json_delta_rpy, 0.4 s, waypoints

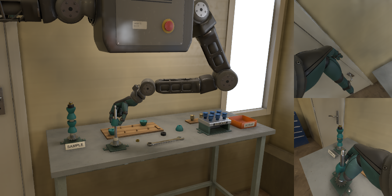R 202 45 132, -25 43 -87, 87 50 0, 25, tips 15 19 124, 15 72 125, 7 45 63, -10 43 57. L 456 444 598, 0 0 -100, -100 0 0, 96, tips 15 12 123, 21 -106 124, 4 -106 125, -13 -107 122. Base. Camera -863 361 509, 89 -40 -23, -41 -91 1

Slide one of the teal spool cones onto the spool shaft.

{"right": {"position": {"x": -0.6, "y": -0.5, "z": -60.4}, "rotation": {"roll": 0.0, "pitch": -0.1, "yaw": 0.0}, "grip": 0.10, "thumb": {"thumb_x": 1.0, "thumb_y": 7.0, "thumb_z": -1.0}, "index": {"index_x": 1.0, "index_y": -7.0, "index_z": -1.0}, "middle": {"middle_x": 0.0, "middle_y": 0.0, "middle_z": -0.1}, "ring": {"ring_x": 0.1, "ring_y": -0.7, "ring_z": -0.4}}, "left": {"position": {"x": 0.0, "y": 0.1, "z": 0.0}}, "base": {"forward": 0.0, "left": 0.1, "turn_left": 0.0}}
